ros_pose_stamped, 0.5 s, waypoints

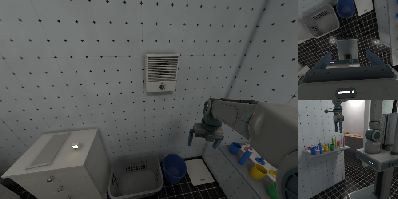R 380 -48 292, 0 0 -100, 0 -100 0, 110. Base. Camera 14 164 734, 86 13 -48, 15 -99 0
pose: {position: {x: 0.3798, y: -0.0482, z: 0.2922}, orientation: {x: 1.000, y: 0.000, z: -0.001, w: 0.000}}
gripper: {position: 0.1100}
base: {forward: 0.0000, left: 0.0000, turn_left: 0.000}

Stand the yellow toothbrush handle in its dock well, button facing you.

pose: {position: {x: 0.3792, y: -0.0485, z: 0.2924}, orientation: {x: 1.000, y: 0.000, z: 0.000, w: 0.000}}
base: {forward: 0.0529, left: -0.0076, turn_left: -0.292}
